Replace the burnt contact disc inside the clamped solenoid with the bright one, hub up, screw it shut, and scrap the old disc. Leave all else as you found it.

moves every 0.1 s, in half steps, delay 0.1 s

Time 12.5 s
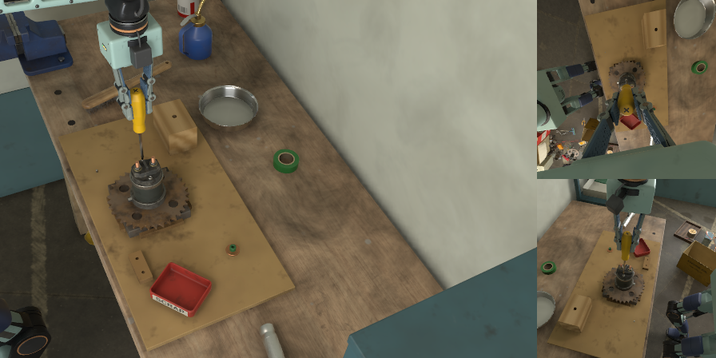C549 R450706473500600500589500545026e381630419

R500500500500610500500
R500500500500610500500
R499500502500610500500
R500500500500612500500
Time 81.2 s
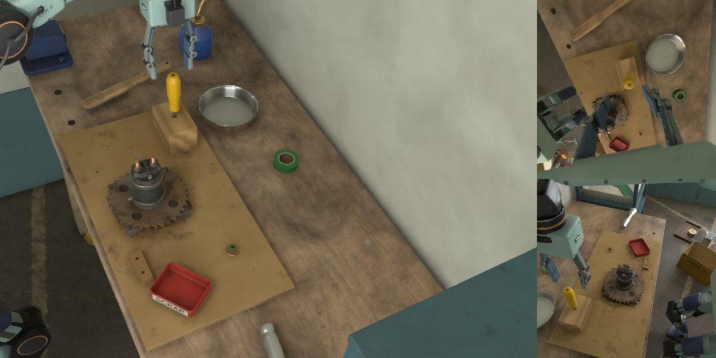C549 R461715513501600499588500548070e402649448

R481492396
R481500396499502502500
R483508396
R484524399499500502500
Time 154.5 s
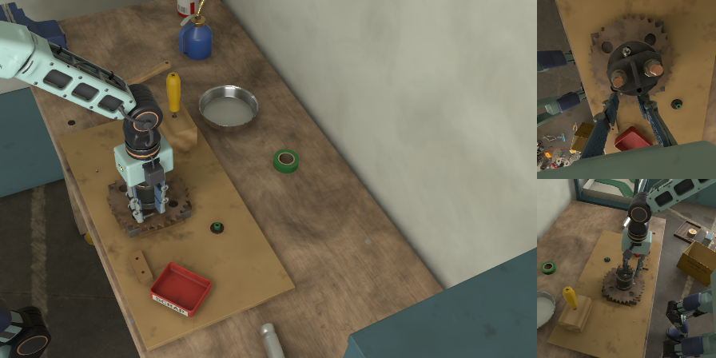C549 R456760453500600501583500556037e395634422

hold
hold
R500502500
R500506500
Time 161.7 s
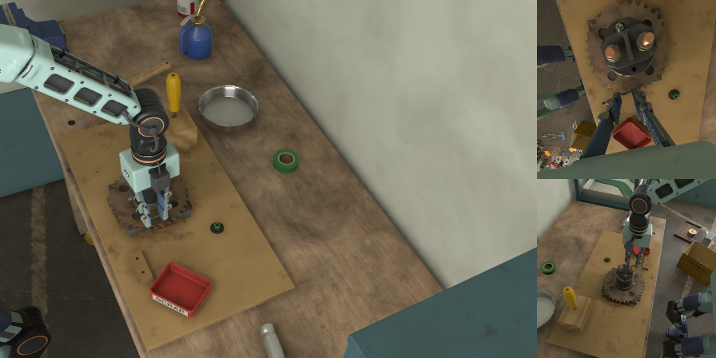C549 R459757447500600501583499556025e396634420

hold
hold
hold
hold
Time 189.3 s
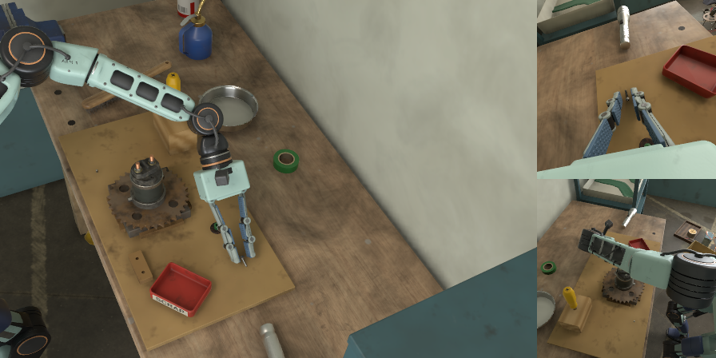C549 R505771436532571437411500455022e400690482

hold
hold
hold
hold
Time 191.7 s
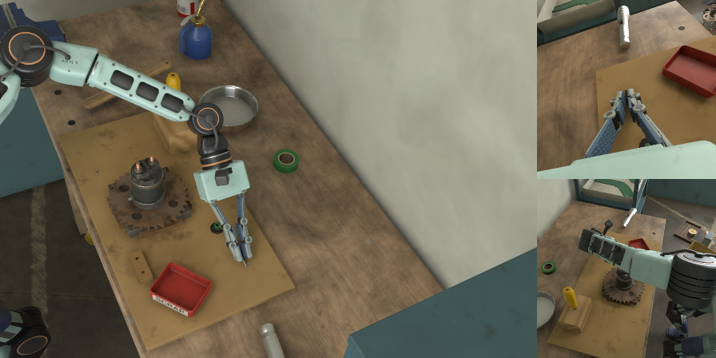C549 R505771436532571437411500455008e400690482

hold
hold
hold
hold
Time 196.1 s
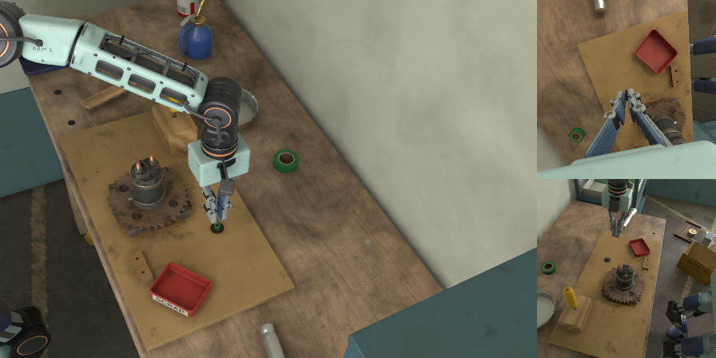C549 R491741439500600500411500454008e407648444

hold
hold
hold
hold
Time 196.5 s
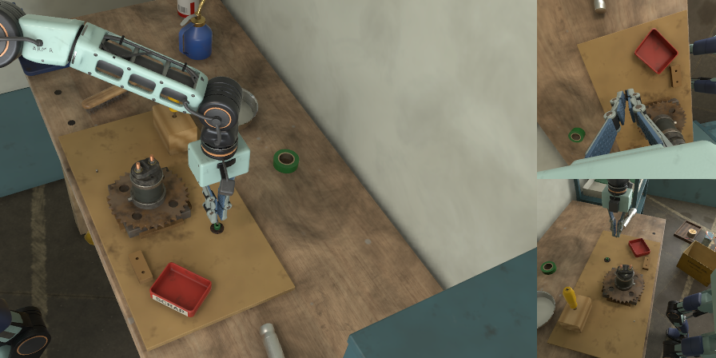C549 R491741439500600500411500454008e407648444

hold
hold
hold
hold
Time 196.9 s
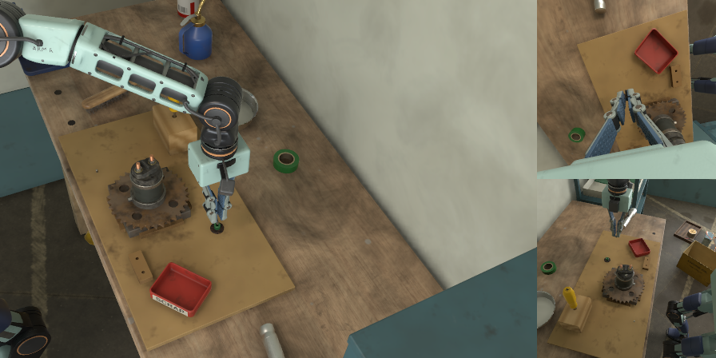C549 R491741438500600500411500454008e407648444

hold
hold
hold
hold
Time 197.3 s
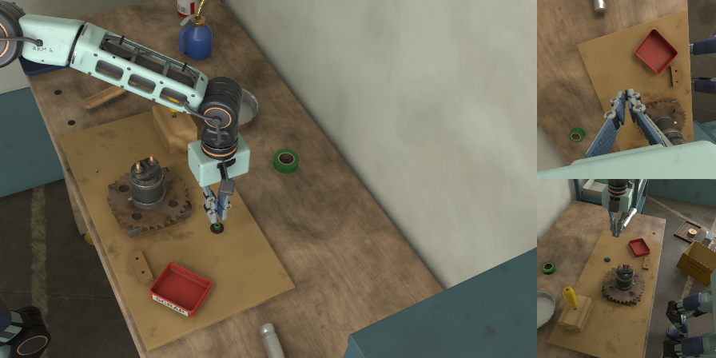C549 R491741438500600500411500454008e407648444

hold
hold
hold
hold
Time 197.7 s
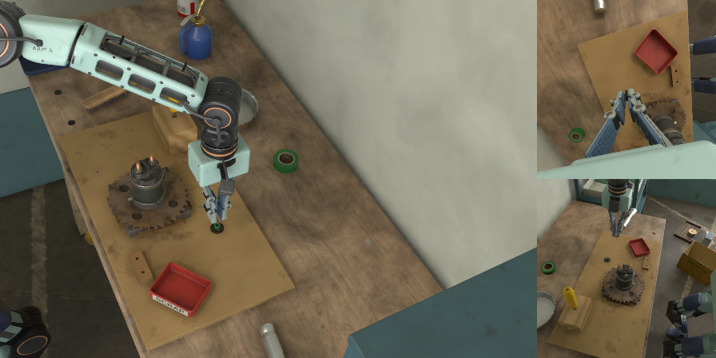C549 R491741438500600500411500454008e407648444

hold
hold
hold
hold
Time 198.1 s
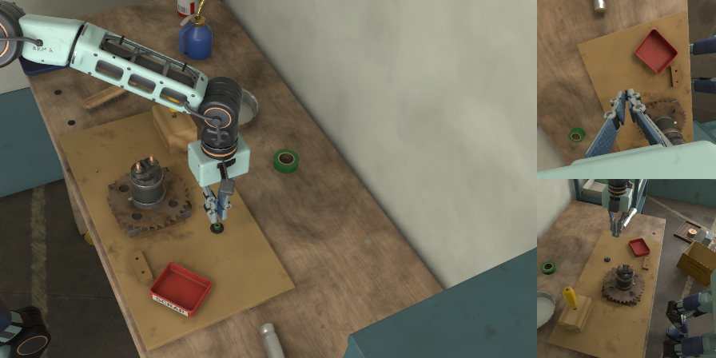C549 R491741439500600500411500454008e407648444

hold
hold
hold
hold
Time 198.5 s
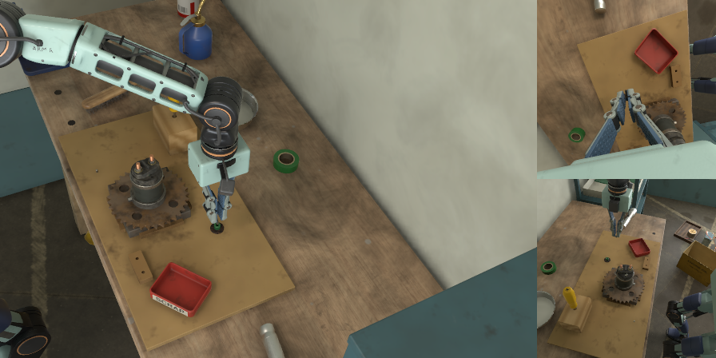C549 R491741439500600500411500454008e407648444

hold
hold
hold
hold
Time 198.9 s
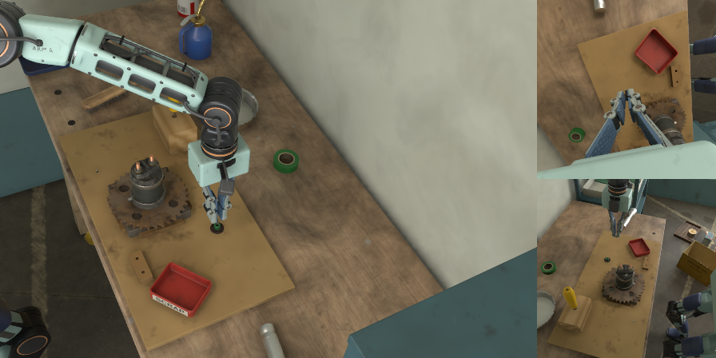C549 R491741439500600500411500454008e407648444

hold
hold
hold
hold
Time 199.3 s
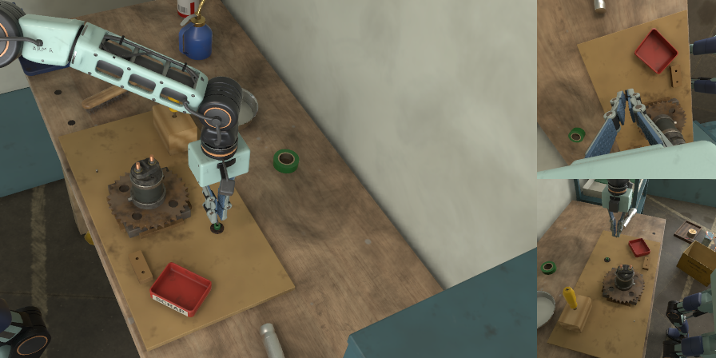C549 R491741438500600500411500454008e407648444

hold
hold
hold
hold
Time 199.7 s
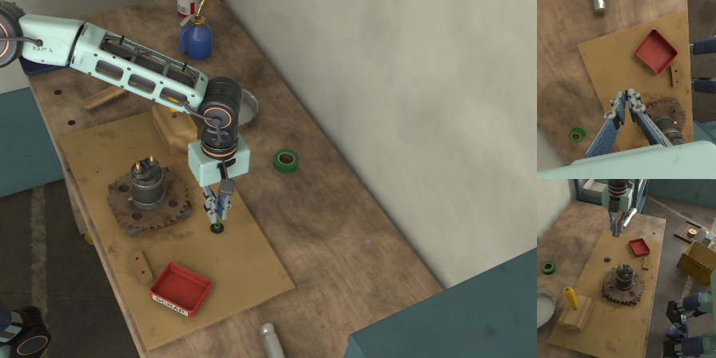C549 R491741438500600500411500454008e407648444

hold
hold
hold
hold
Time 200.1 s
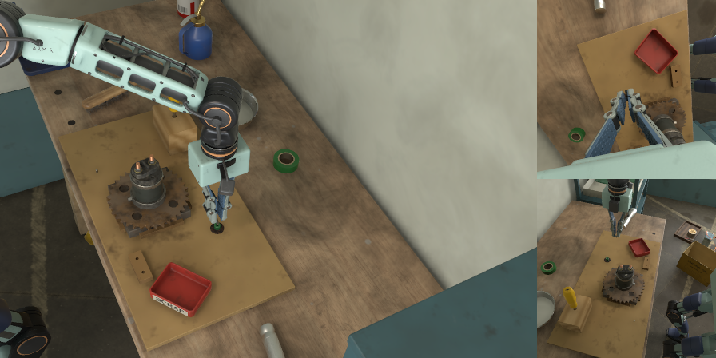C549 R491741439500600500411500454008e407648444

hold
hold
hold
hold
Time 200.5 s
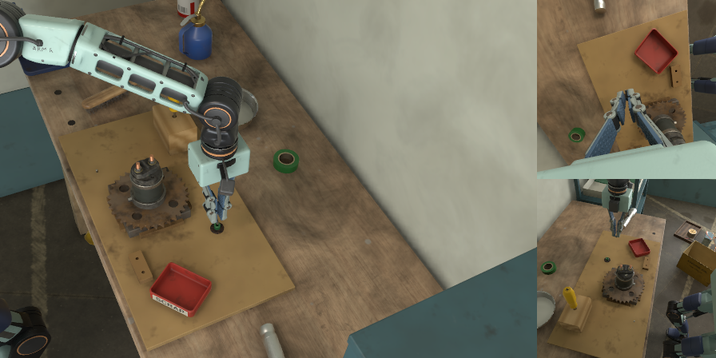C549 R491741439500600500411500454008e407648444

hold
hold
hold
R489498506507498505500
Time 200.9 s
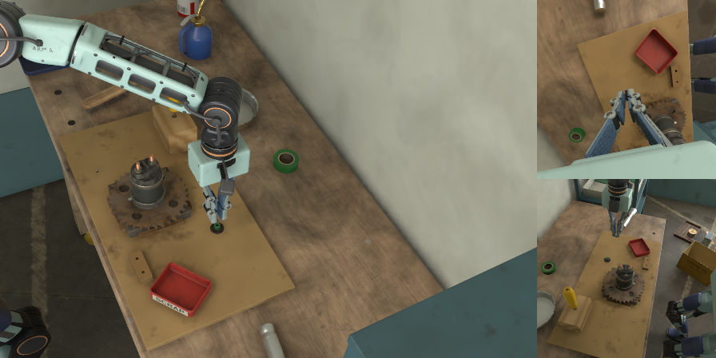C549 R491741438500600500411500454008e407648444

R477494515513496510500
R467492519519494512500
R458490524524492516500
R455488527528490517500
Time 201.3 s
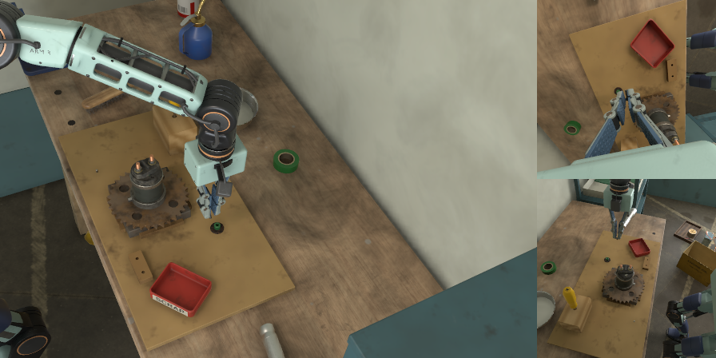C549 R487740441495600508413499451008e407647441

R454488529527490519500
R456486530527490519500
R456486530527490519500e510500485
R455486527528490517500e511502487
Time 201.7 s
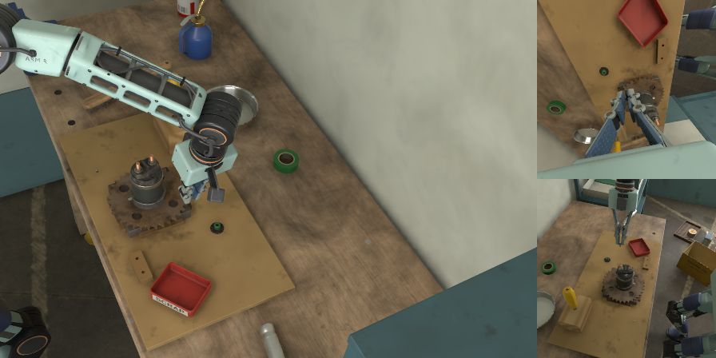C549 R477738447480594527417498444008e408644435

R455488527528490517500
R457490528527490519500
R459494527525490519500
R464504526515494510500
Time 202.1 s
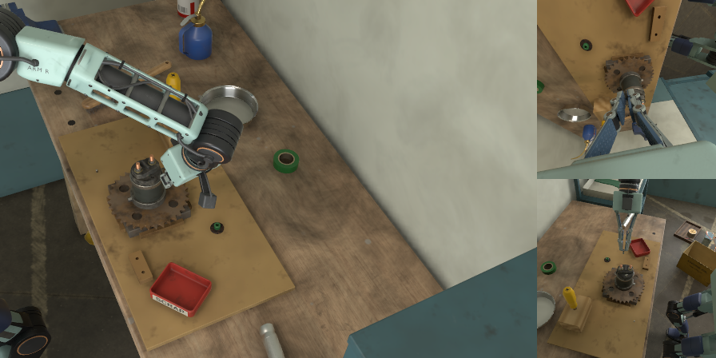C549 R467735453466584543422500438008e410645432

R470512522505498504500
R476512518
R486512514500500500500
R493506508
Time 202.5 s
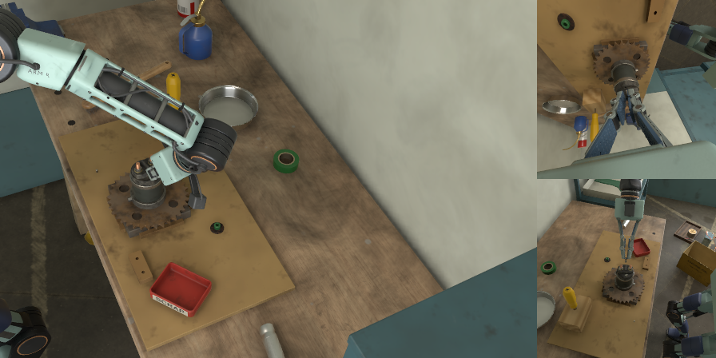C549 R460736458460579547423500436008e409644432

hold
hold
hold
hold
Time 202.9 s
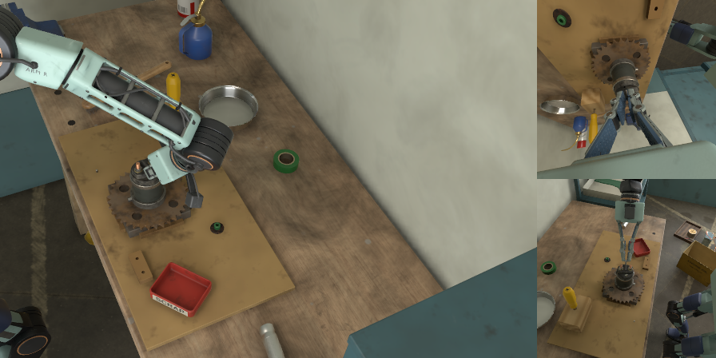C549 R459737459460579547423500436008e409644432

hold
hold
hold
hold
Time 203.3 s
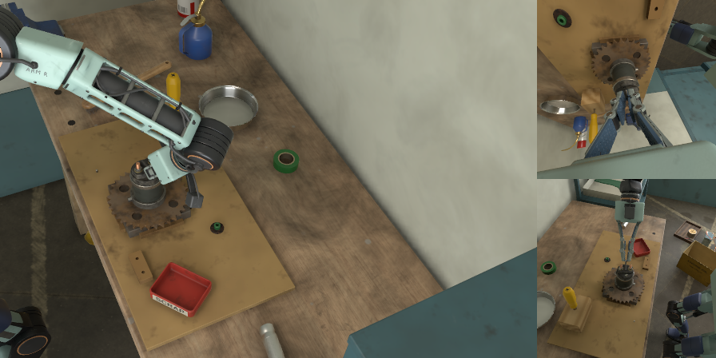C549 R459737459460579547423500436008e409644432

hold
hold
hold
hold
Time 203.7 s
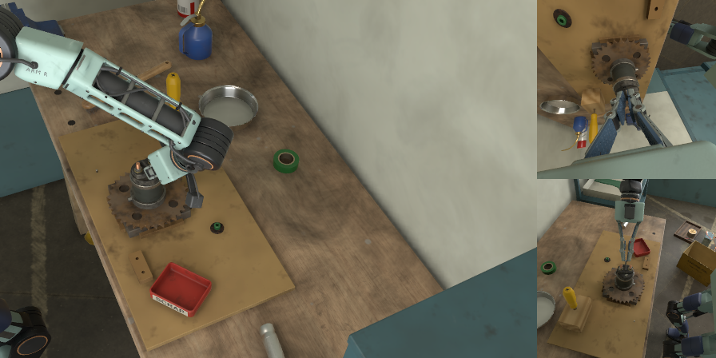C549 R459737459460579547423500436008e409644432

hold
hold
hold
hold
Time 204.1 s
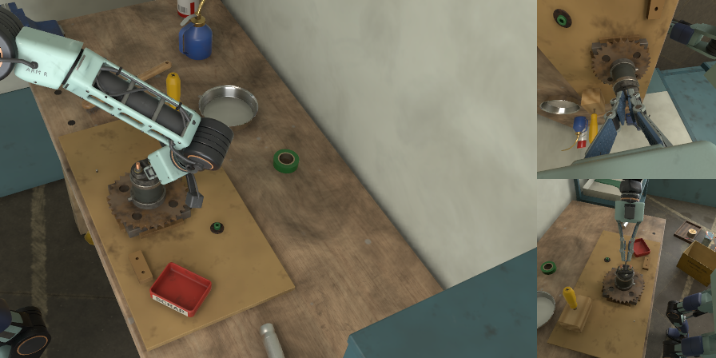C549 R459737459460579547423500436008e409644432

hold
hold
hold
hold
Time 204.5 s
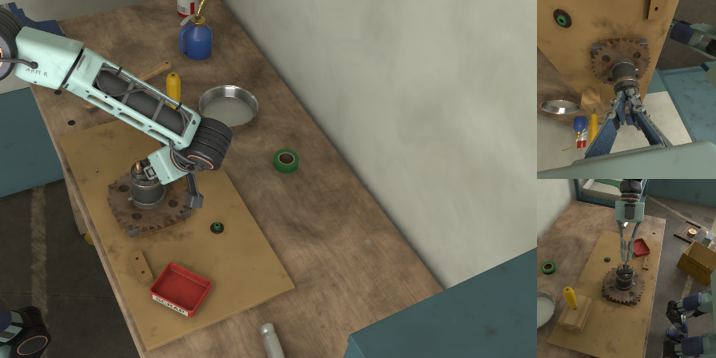C549 R459737459460579547423500436008e409644432

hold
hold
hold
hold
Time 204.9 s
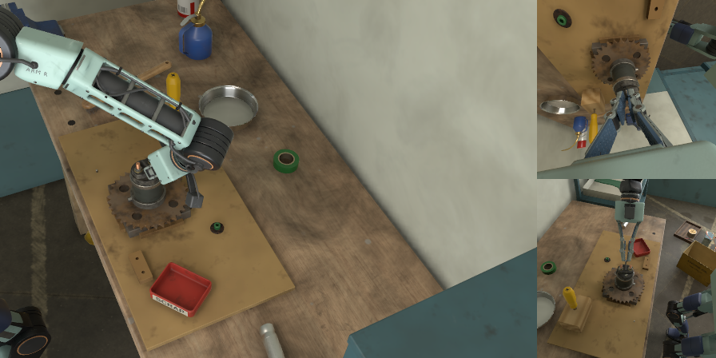C549 R459737459460579547423500436008e409644432

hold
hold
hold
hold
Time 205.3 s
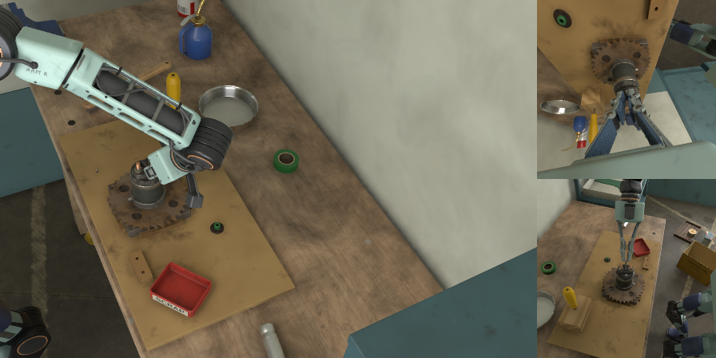C549 R459737459460579547423500436008e409644432

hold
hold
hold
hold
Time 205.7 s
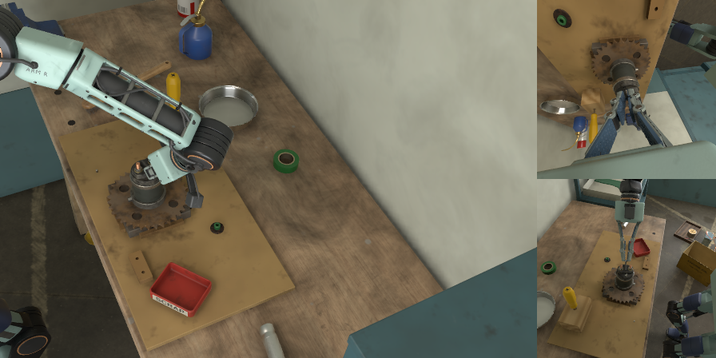C549 R459737459460579547423500436008e409644432

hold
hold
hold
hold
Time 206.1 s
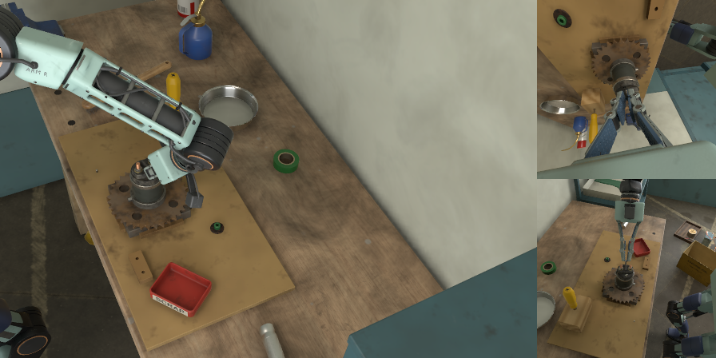C549 R459737459460579547423500436008e409644432

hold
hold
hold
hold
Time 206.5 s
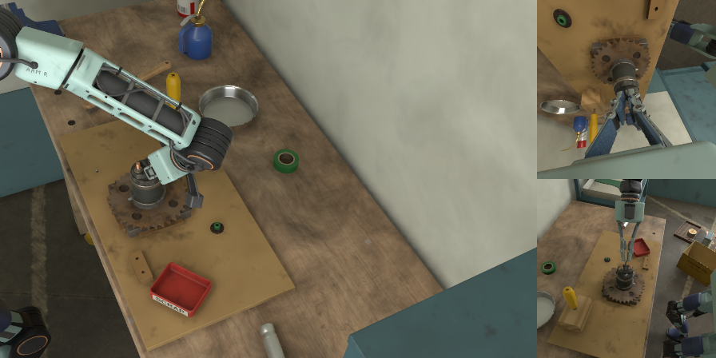C549 R459737459460579547423500436008e409644432

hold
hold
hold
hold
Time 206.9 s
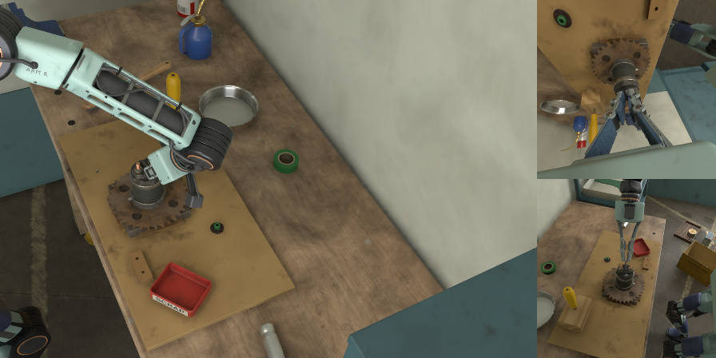C549 R459737459460579547423500436008e409644432

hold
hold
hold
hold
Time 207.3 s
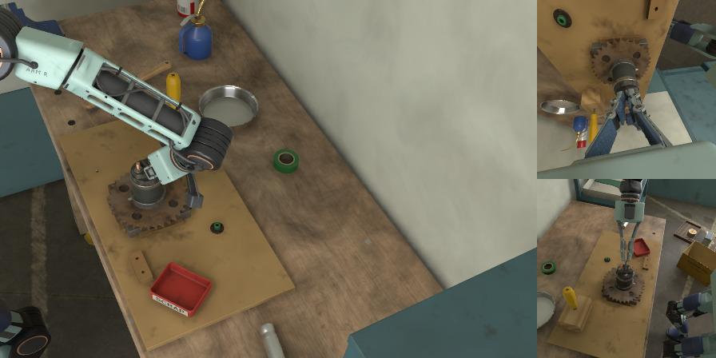C549 R459737459460579547423500436008e409644432

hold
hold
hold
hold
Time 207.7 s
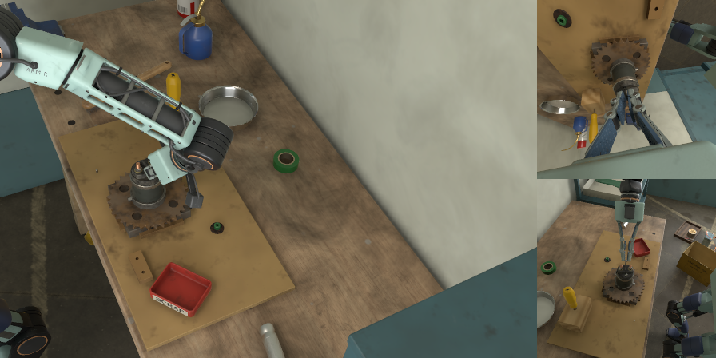C549 R459737459460579547423500436008e409644432

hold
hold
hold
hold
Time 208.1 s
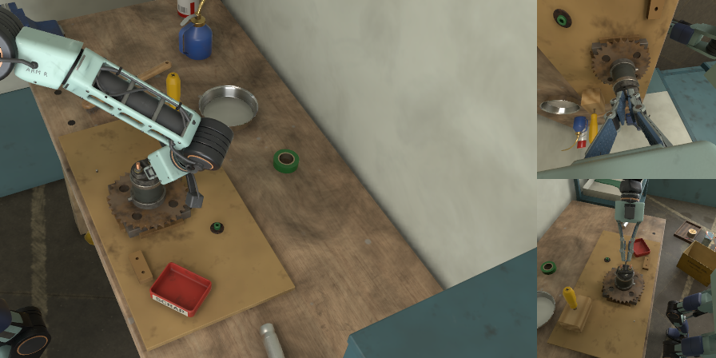C549 R459737459460579547423500436008e409644432

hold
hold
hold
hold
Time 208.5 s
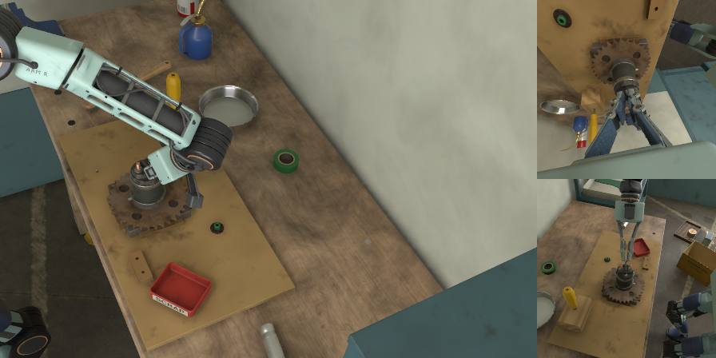C549 R459737459460579547423500436008e409644432

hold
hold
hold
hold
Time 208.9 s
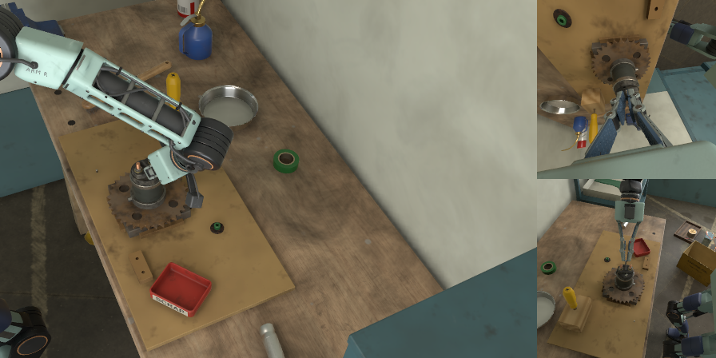C549 R459737459460579547423500436008e409644432

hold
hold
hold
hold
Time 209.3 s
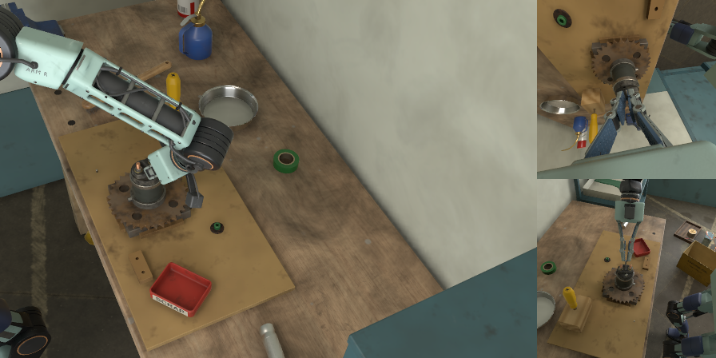C549 R459737459460579547423500436008e409644432

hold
R500502500500498500500
R502504501500494500500
R504504501500492500500
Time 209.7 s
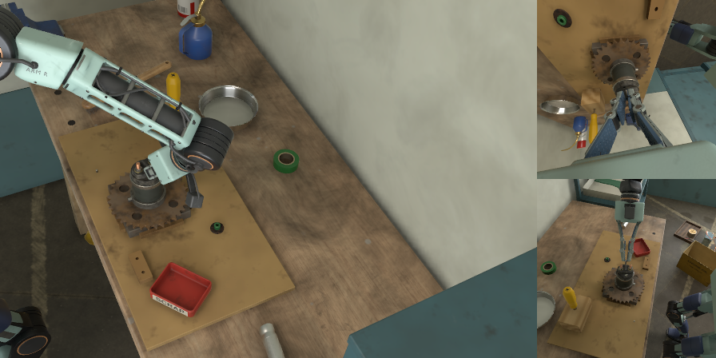C549 R459737459460579547424500435008e409644432

R504506501500492500500
R502506501500494500500
R500506500500494500500
R501506498
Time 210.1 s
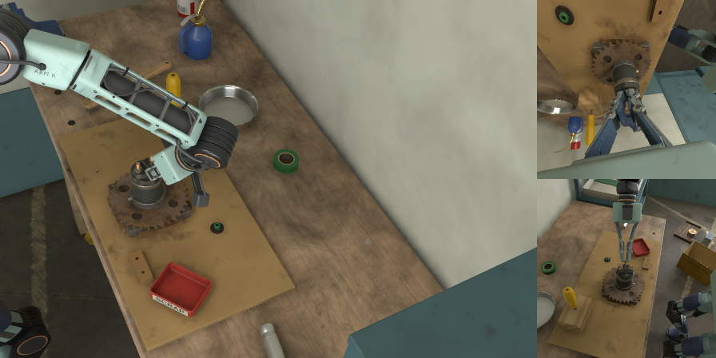C549 R460738460458579545428500431008e411646433

R500506500
R502506501
R500506500
R500506500
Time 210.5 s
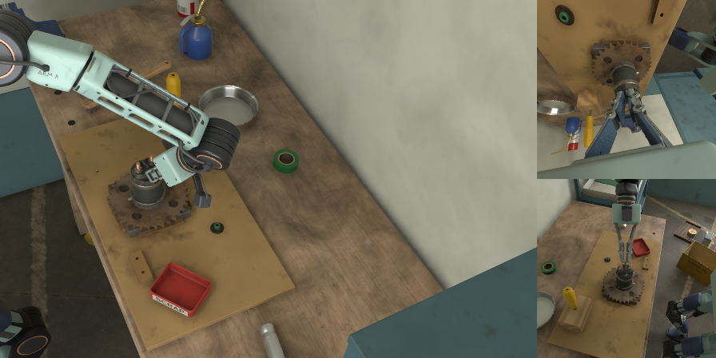C549 R460740460457579544429500430008e412647434

R500506500
R500506500
R500506500
R500506500
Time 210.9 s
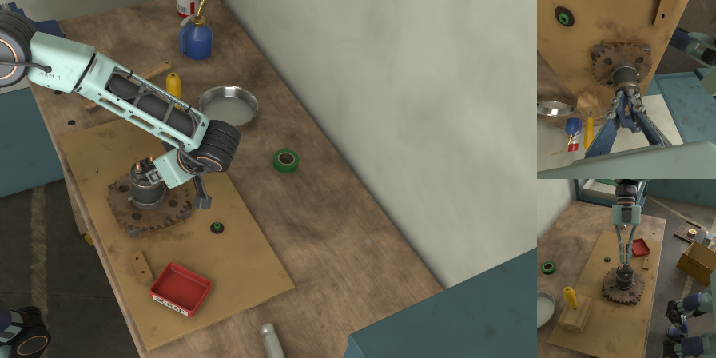C549 R460741460457579544429500430008e412647434

hold
hold
hold
hold
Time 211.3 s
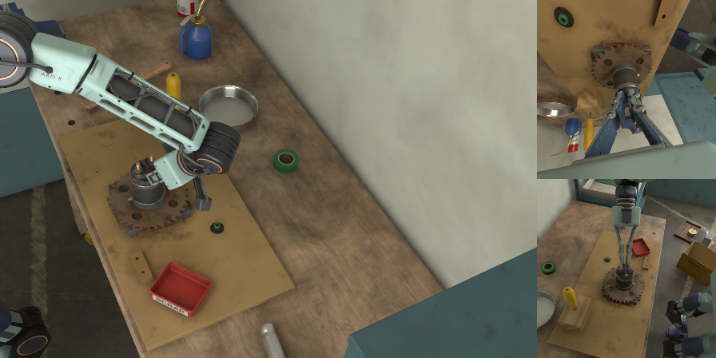C549 R460742460457579544429500430008e413647434

hold
hold
hold
hold
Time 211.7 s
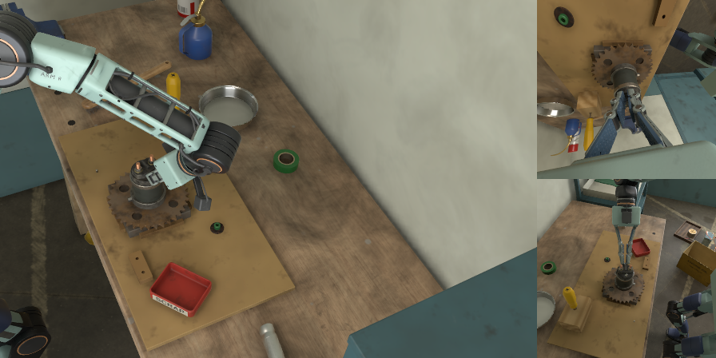C549 R460742460457579544429500430008e412647434

hold
hold
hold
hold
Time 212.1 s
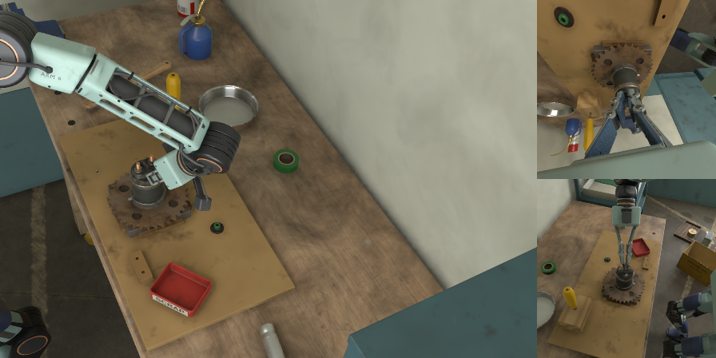C549 R460742460457579544429500430008e412647434

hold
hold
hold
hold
